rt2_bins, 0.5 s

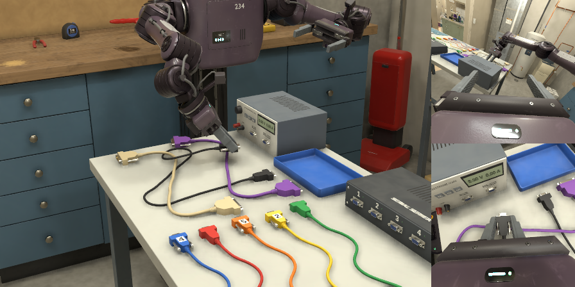R 706 -286 43, 18 60 -78, 96 -29 0, 31. L 471 101 204, 33 -94 -7, -91 -34 24, 110. Camera 1857 -855 564, -84 39 -38, 43 90 -3

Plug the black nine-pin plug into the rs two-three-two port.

0 127 150 124 127 130 152 255 128 128 128 128 128 128 0
